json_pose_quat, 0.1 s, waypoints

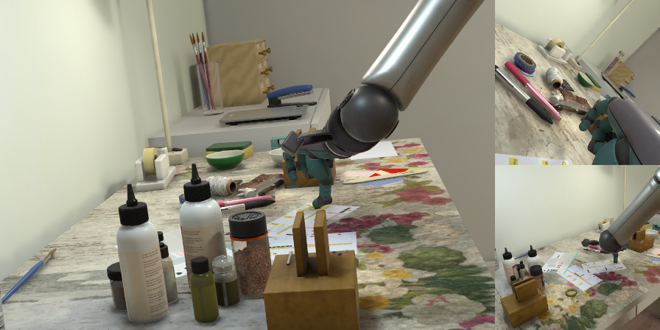R 381 610 23, 42 13 -90, 81 39 43, 40, tips 15 9 116, 15 85 118, 6 43 75, -10 40 66, -21 39 60. Camera -756 688 300, 98 1 -19, -1 -99 -12
{"arm": {"position": [0.381, 0.610, 0.023], "rotation": [0.144, 0.525, 0.822, 0.171], "gripper": 0.040, "thumb": [0.015, 0.009, 0.116], "index": [0.015, 0.085, 0.118], "middle": [0.006, 0.043, 0.075], "ring": [-0.010, 0.040, 0.066], "little": [-0.021, 0.039, 0.060]}}

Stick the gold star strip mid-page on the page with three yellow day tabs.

{"arm": {"position": [0.382, 0.610, 0.023], "rotation": [0.109, 0.530, 0.831, 0.127], "gripper": 0.035, "thumb": [0.015, 0.010, 0.113], "index": [0.015, 0.081, 0.112], "middle": [0.006, 0.044, 0.074], "ring": [-0.010, 0.040, 0.065]}}
